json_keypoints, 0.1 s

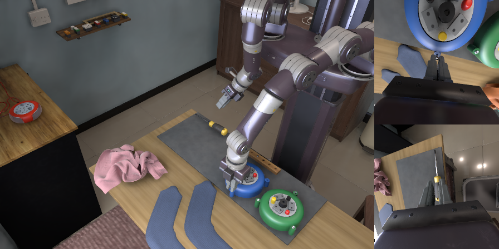R 285 -227 127, 29 -40 -87, -95 -6 -30, 16. L 552 82 71, 1 0 -100, -8 100 0, 8. Base. Camera 1125 474 976, -50 -55 -67, -74 67 0
{"right": {"points": [249.8, -178.0, 231.2, 302.2, -225.5, 132.6, 268.2, -227.5, 121.9]}, "left": {"points": [550.8, 81.8, 191.4, 551.2, 95.3, 71.4, 553.4, 67.9, 71.5]}, "base": [0.0, 0.0, 0.000]}

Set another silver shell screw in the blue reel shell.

{"right": {"points": [249.4, -178.1, 231.2, 301.6, -225.5, 132.6, 268.1, -227.5, 122.1]}, "left": {"points": [548.7, 81.3, 199.3, 549.0, 91.3, 79.3, 550.6, 71.3, 79.3]}, "base": [0.1, 0.0, 0.000]}
